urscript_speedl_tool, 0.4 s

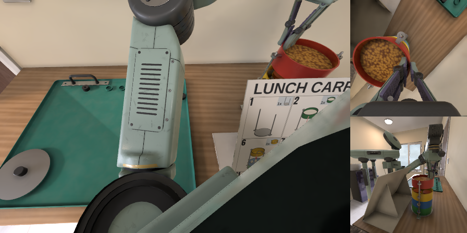R 298 210 397, 0 100 0, -58 0 81, 7. Base. Head -33 55. Camera 437, 0 82 57, 100 0 0

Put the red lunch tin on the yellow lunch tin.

speedl(in_tool([0.002, 0.000, 0.014, 0.02, -0.01, 0.00]), a=5)
rq_move(255)
set_base([0.000, 0.000, 0.000])
set_head([0.00, 0.00])
